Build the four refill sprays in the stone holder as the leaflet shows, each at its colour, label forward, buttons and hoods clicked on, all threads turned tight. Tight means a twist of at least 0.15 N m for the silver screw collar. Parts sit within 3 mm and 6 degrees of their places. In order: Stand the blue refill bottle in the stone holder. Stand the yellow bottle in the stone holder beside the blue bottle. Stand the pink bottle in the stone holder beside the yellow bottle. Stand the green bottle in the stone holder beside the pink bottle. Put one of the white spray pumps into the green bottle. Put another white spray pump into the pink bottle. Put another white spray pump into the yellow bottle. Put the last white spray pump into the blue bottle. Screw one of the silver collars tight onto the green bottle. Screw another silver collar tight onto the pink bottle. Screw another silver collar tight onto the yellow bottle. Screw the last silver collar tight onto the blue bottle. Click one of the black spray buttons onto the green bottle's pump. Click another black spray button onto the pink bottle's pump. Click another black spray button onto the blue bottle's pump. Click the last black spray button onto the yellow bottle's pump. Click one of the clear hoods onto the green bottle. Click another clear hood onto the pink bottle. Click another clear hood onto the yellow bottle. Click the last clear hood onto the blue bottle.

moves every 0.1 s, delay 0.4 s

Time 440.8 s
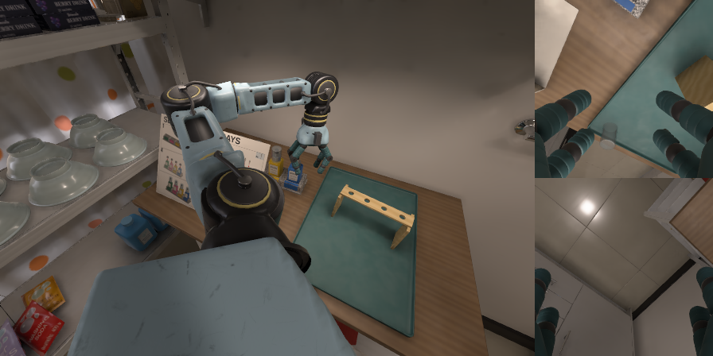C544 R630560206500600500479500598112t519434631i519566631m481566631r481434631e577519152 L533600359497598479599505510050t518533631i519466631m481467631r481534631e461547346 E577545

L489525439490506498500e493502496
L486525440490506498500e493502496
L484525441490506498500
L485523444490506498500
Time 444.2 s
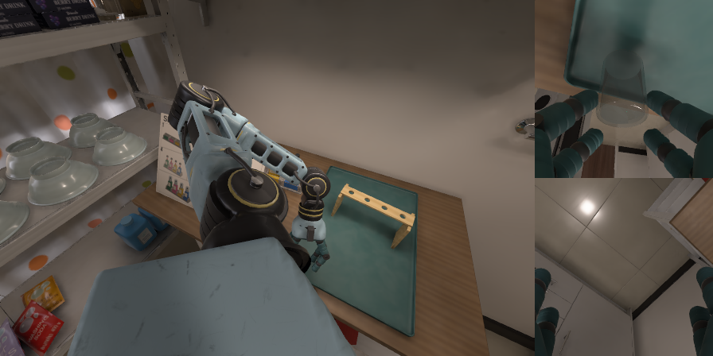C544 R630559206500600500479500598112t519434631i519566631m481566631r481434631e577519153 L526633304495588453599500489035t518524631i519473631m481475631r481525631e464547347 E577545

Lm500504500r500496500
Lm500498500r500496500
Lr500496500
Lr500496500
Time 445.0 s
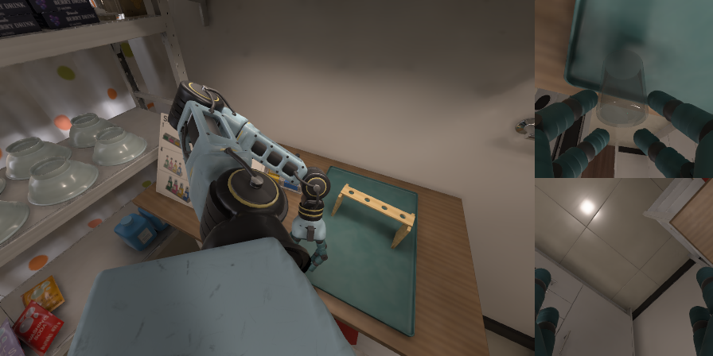C544 R630559206500600500479500598112t519434631i519566631m481566631r481434631e577519153 L526633304495588453599500489038t518526631i519472631m481479631r481515631e464547347 E577545

Lr500498501
Lm500504500r500496500
Lm500505500r500495500
Lm500506500r500495500
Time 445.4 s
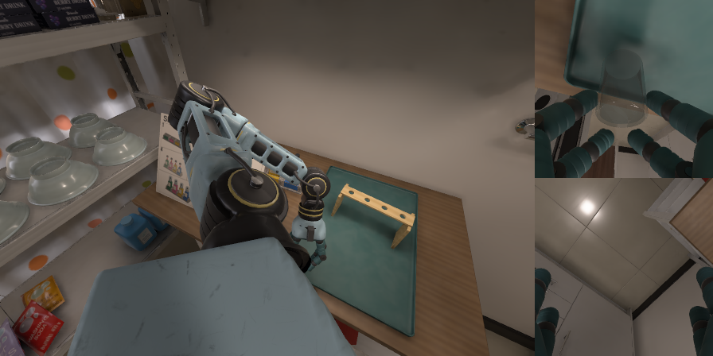C544 R630559206500600500479500598112t519434631i519566631m481566631r481434631e577519153 L526633304495588453599500489037t518525631i519472631m481484630r481511630e464547347 E577545

Lr500496500
Lm500505500
Lm500506500
Lt500493498i500510498m500510495r500490495
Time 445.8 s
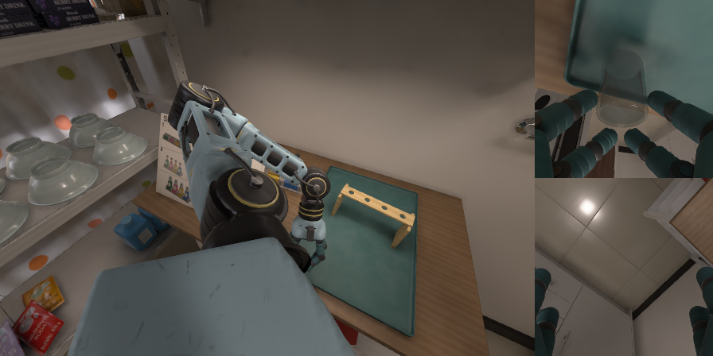C544 R630559206500600500479500598112t519434631i519566631m481566631r481434631e577519153 L526633304495588453599500489038t518526631i519472631m481488631r481507631e464547347 E577545

Lt500496500i500504500m500504499r500498500
Lt500499501i500501501
Lt500495499i500510498m500512495r500489495
Lt500487496i500522493m500523488r500479488
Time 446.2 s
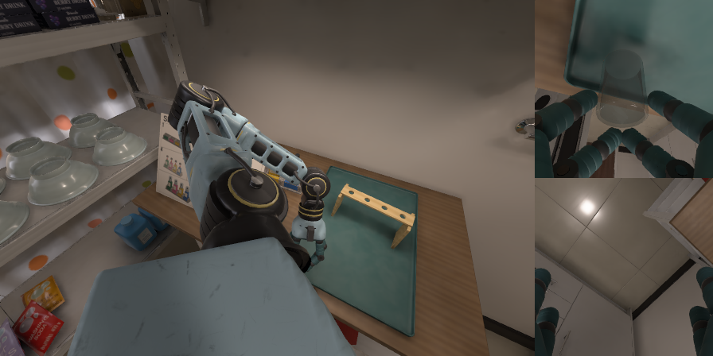C544 R630559206500600500479500598112t519434631i519566631m481566631r481434631e577519153 L526633304495588453599500489038t518526631i519472631m481492632r481506631e464547347 E577545

L499499499t500481493i500530488m500529481r500472481
L499492501
L500483506500499500500t500482493i500529488m500529481r500472481e488501495
L500475519500497500500m500529482r500472482e483498491
L499471533499495500500e478498488
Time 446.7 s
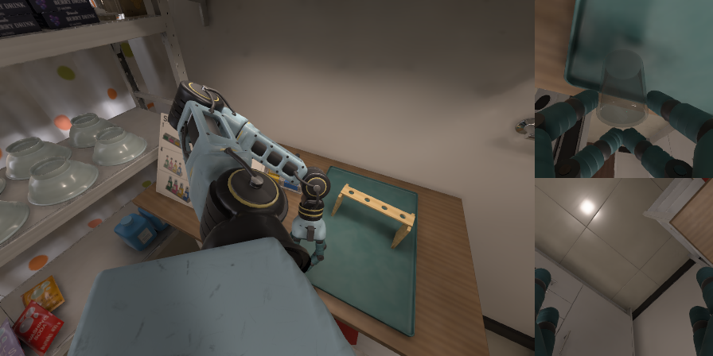C544 R630559206500600500479500598112t519434631i519566631m481566631r481434631e577519153 L526633304495588453599500489033t518524631i519474631m481494631r481505631e464547347 E577545

L499469546499493500500
L499469554500492500500
L500469557500492500500
L499470558500492500500
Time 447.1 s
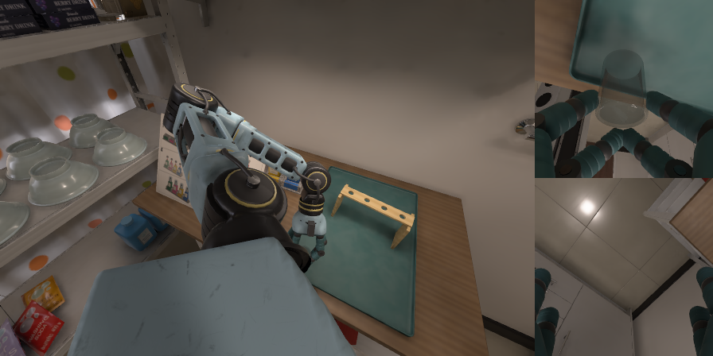C544 R630560206500600500479500598112t519434631i519566631m481566631r481434631e577519152 L527629307495588453600500490032t518522630i519474631m481495631r481504631e461547345 E577545

L499471558500492500500e500501500
L499471558500491500500e504504503
L500471558500491500500e508505506
L500471559500491500500
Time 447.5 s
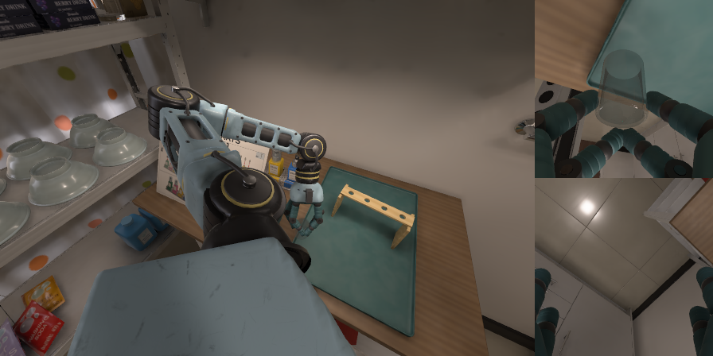C544 R630560206500600500479500598112t519434631i519566631m481566631r481434631e577519152 L527618324500588452600500499032t518522630i519474631m481495631r481505631e454546341 E577545

L499471559501492501500
L500470558501492501500
L500470558501491501500
L500471558501491500500
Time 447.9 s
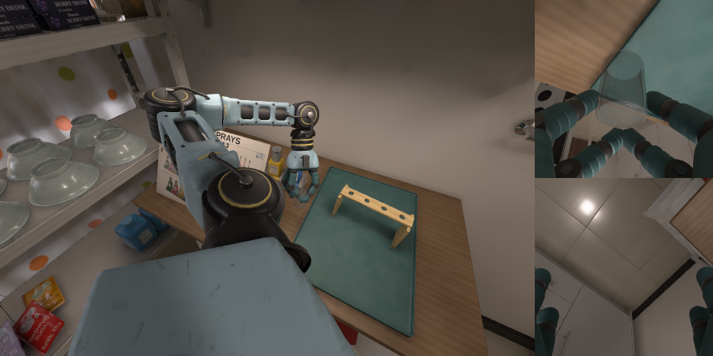C544 R630560206500600500479500598112t519434631i519566631m481566631r481434631e577519152 L527609345505587452600500510032t518522630i519474631m481495631r481505631e455548341 E577545

L499474558501491500500
L499479557501492500500
L500490550501493500500
L500502541501494500500
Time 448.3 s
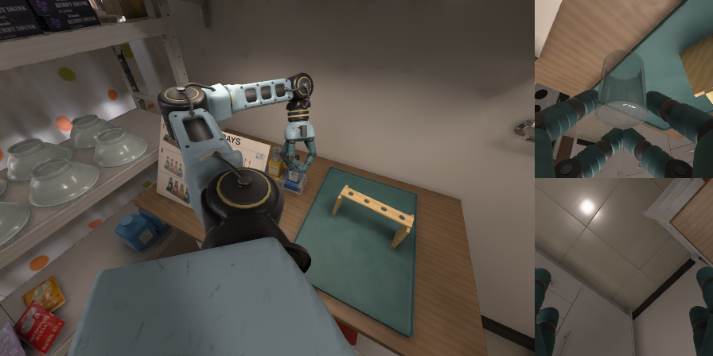C544 R630560206500600500479500598112t519434631i519566631m481566631r481434631e577519152 L527599365509587452598500520032t518522630i519474631m481495631r481505631e461548345 E577545

L500512527501495501500
L499517515
L499513506
hold
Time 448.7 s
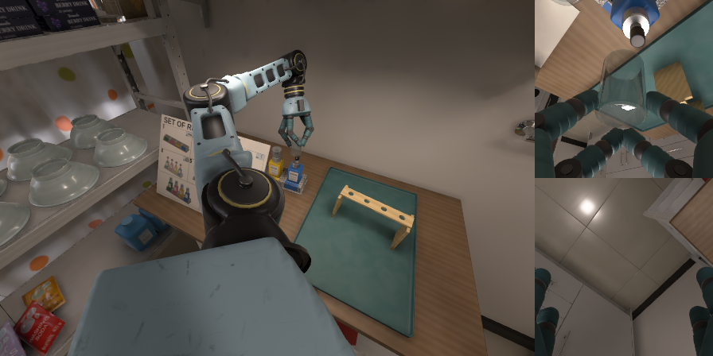C544 R630560206500600500479500598112t519434631i519566631m481566631r481434631e577519152 L527591385515587453596500529032t518522630i519474631m481495631r481505631e473548350 E577545

hold
hold
hold
L502500493
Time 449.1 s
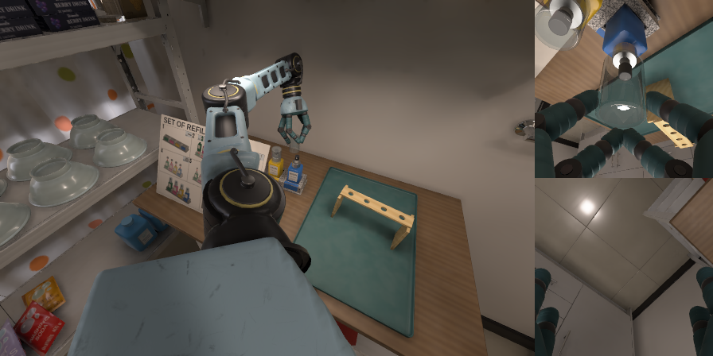C544 R630560206500600500479500598112t519434631i519566631m481566631r481434631e577519152 L527596393516587454594501534032t518522630i519474631m481495631r481505631e479549352 E577545

L505501487501500501500
L507503483
L506505482501500502500
L504509487e494503499
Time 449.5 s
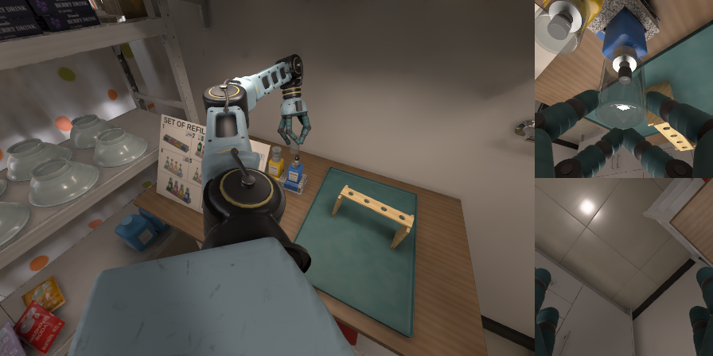C544 R630560206500600500479500598112t519434631i519566631m481566631r481434631e577519152 L528597393516588455594501534032t518522630i519474631m481495631r481505631e479549352 E577545

L502513492
L500514497
L500513498
L499509499
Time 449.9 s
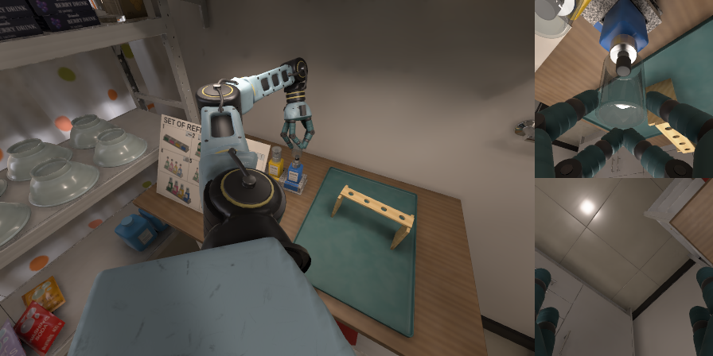C544 R630560206500600500479500598112t519434631i519566631m481566631r481434631e577519152 L530599388514589456594502534032t518522630i519474631m481495631r481505631e475549351 E577545

hold
hold
hold
L499502498
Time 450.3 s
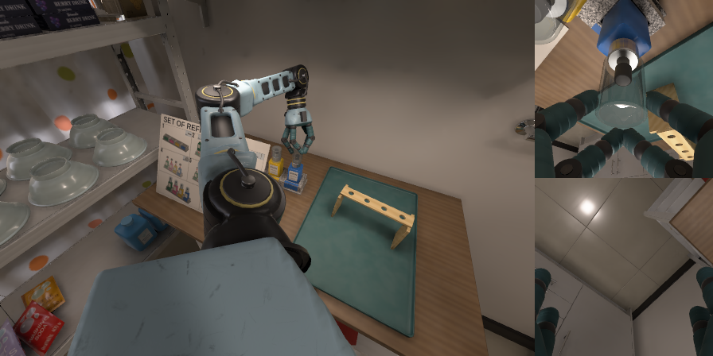C544 R630560206500600500479500598112t519434631i519566631m481566631r481434631e577519152 L530603387514588455594502533032t518522630i519474631m481495631r481505631e475549351 E577545

L499505498500501500500
L499508498
L500509498t501483495i500530488
L499511498
L499511499
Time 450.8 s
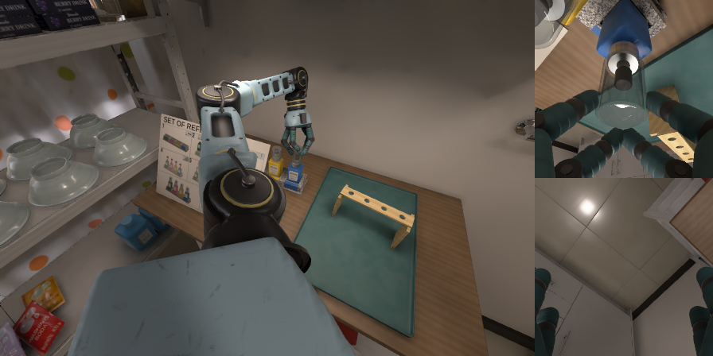C544 R630560206500600500479500598112t519434631i519566631m481566631r481434631e577519152 L530604387514589456594502534032t518522630i519474631m481495631r481505631e475549351 E577545

L499510499
L499508499
L499507499
L499507499
